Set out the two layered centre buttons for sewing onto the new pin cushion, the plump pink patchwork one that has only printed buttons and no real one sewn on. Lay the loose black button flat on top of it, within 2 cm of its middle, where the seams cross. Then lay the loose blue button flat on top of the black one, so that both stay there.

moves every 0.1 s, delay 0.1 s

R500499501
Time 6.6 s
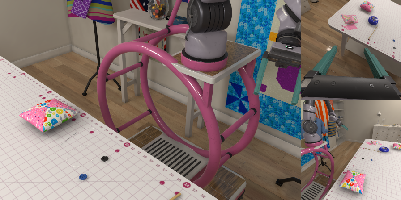C532 R578597406465562430407488536080e567471483

R493501499500501500500
R482503497500502499500
R469507493501504498500
R459510490501506498500
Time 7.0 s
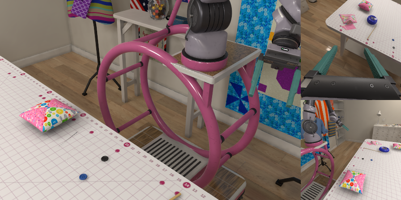C532 R571598404464563432408489539080e566471481

R452513489501508497500
R449514490502509496500
R448513491502509496500
R448513492502510496491
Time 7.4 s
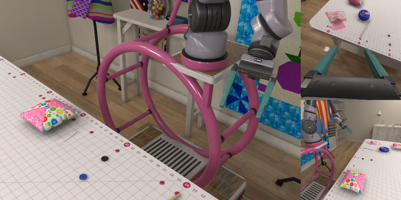C532 R550605399459567438413493549080e560473475

R448514493502511496500
R448514494502512496485
R447514497503513495500
R447514499503513495494e476508485
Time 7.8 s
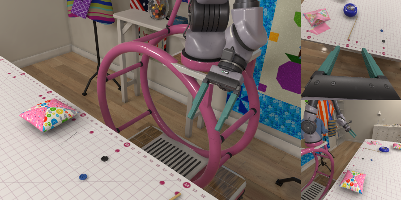C532 R528611396454572448423496564065e552476468

R448514501502512495500
R448514503502512496494
R449515507502512496500
R449515511502511496493
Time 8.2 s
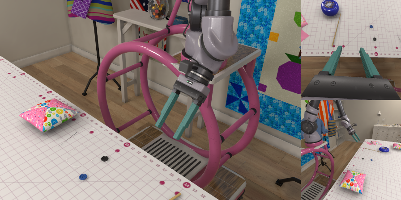C532 R505618398451577460436499576053e542480462

R449515513502510496500
R450517514502510496500
R452520513502509496500
R454524512502508497500
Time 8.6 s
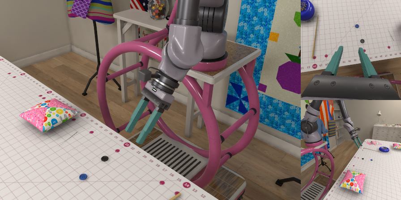C532 R484626403450581469447500585046e530485458

R459526509501506498500
R467527505
R477524502500501500500
R486520500
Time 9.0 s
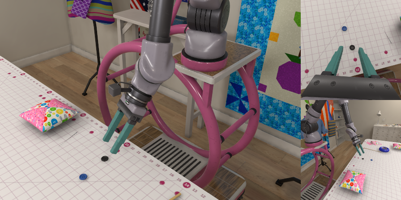C532 R469638405450583473452500588046e517494452

R494512498
hold
R500499501
hold
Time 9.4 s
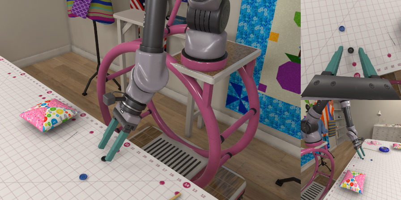C532 R468641405450582473452500588046e514497450

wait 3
R501498502
R501497502
hold
hold
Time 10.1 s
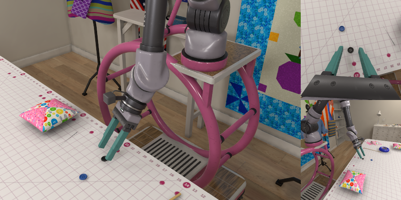C532 R468641405450582473452500588046e514496450

R500500501500500500491
R497505500
R495509499500500499500
R496509499
R498507500
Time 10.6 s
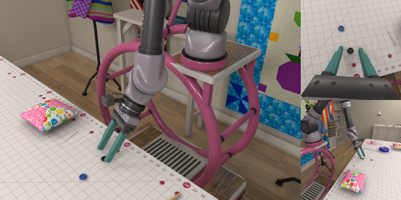C532 R466643404451583473452500588039e512499449

hold
R500500501
hold
R501499501500500500463
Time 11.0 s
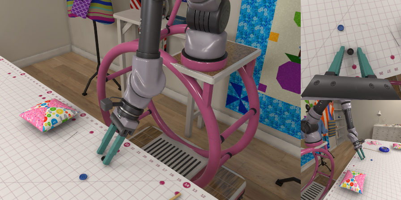C532 R466645404451583473452500588037e511500448

hold
hold
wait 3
R499487502
R496475505499501500500
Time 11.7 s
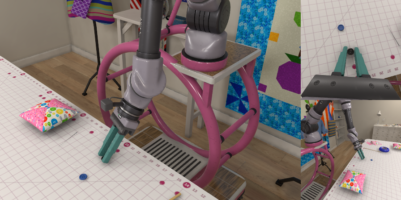C532 R466645404451583473452500588021e512498449

R488465513499503500500
R479463521500506500500
R470467529500509500500
R465475535500512500500
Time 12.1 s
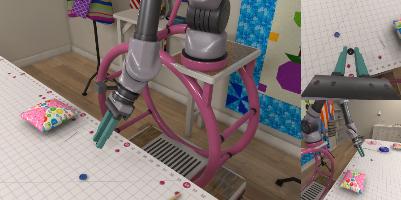C532 R460631410449583476457501590021e517489458

R461482539500513500500
R461486539500514500500
R460490541501514501500
R460492540501514501500
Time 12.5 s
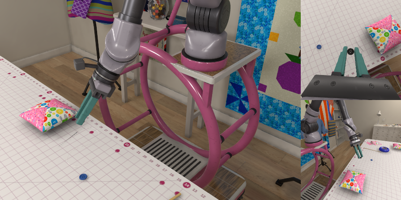C532 R444624426446583486475501597021e517486463

R460494541500513500500
R461495540500511500500
R464497537500509501500
R470500530500507501500
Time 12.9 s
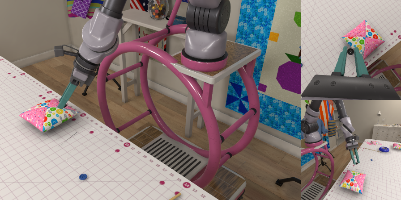C532 R427622443444583496493500600021e511488464

R479505522
R487508513500501500500
R494505507
hold
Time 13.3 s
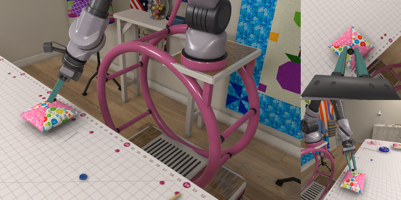C532 R419625451444583499498500600021e504490467

hold
R495502501
R489506502
R487508502
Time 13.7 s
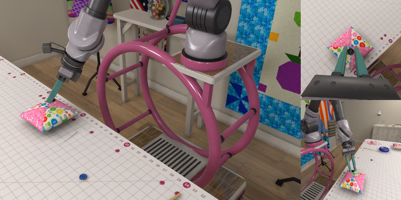C532 R417626451444583499498500600021e502491467

R490508502
R494507502
R496507501
R498505501
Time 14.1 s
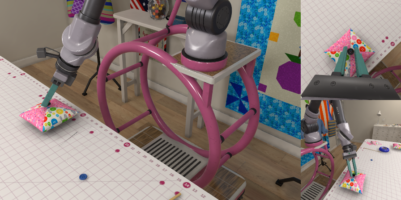C532 R414629451444583499497500600021e497494468

R500504501500500500513
hold
hold
hold
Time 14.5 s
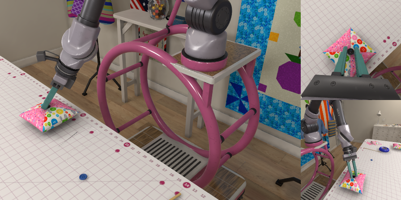C532 R413631451444583499497500600021e496494468

hold
hold
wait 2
R503489497
R508481492
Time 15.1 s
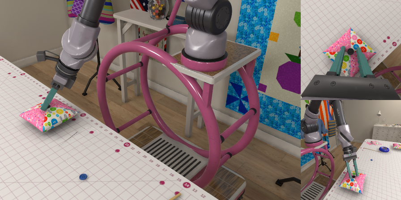C532 R413631451444583499498500600034e498494467

R518480479500498500500
R526485468500495500500
R532492460500492500500
R533497459500491501504
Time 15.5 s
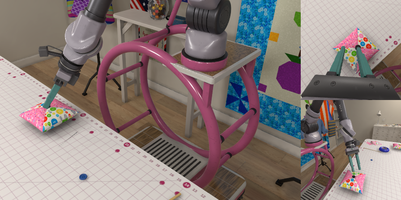C532 R422623440444583496492500600034e512491459

R534502458500490501500
R534504458500488500507
R534505458499487500500
R534504458499487500504
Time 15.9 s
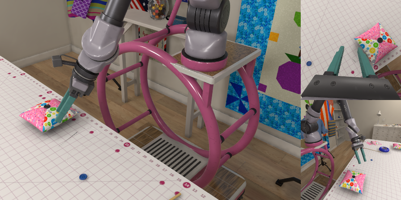C532 R436625422445582487477500597041e516490457

R533505458499488500500
R533507456500488500500
R530512458500489500500
R528516459500491500500
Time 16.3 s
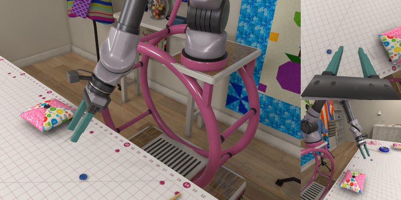C532 R450628403448582477460500591045e519493451

R519520465499494500500
R512523472499496500503
R503522484
R499517492
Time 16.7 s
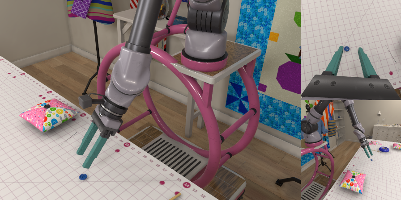C532 R457638389450582473452500588045e518501443

R497508498
R499502500
R500499501500499500500
R500499502
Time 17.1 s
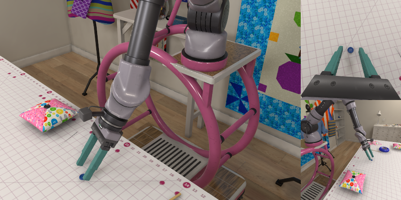C532 R456641388450582472452500588048e516503442

hold
hold
hold
R498503500500500500489
R496507498
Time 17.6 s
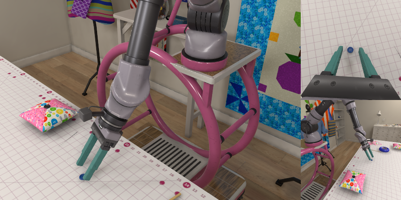C532 R456642388450582472452500588048e515504442

R496508498
R498505500
R499502501
R500500501
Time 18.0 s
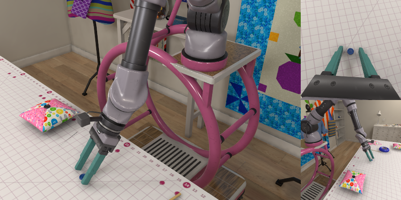C532 R454645387450582472452500588037e513506440

hold
R500499501500500501464
hold
hold
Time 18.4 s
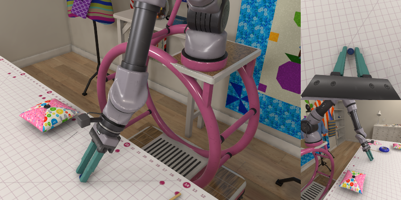C532 R454645387449582473452499588020e514506440

hold
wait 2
R500488503
R498476505
R493466514499503500500
